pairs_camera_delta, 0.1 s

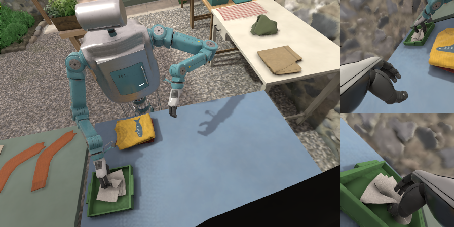R -328 360 903, 18 79 59, 17 56 -81, 36, tips 15 22 124, 21 73 125, 4 73 125. L 24 -12 929, 11 63 77, 22 -77 60, 36, tips 15 -21 124, 21 -72 125, 4 -73 125. Base. Camera 938, -12 -59 -80

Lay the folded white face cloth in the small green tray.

R: position x=-1 y=-2 z=-1 grip=-3 thumb thumb_x=+0 thumb_y=+3 thumb_z=-1 index index_x=+0 index_y=-2 index_z=+0 middle middle_x=+0 middle_y=-1 middle_z=+0 | L: position x=+0 y=+0 z=+0 thumb thumb_x=+0 thumb_y=+0 thumb_z=+0 index index_x=+0 index_y=+0 index_z=+0 middle middle_x=+0 middle_y=-1 middle_z=+0 | base forward=+0 left=+0 turn_left=+0.0
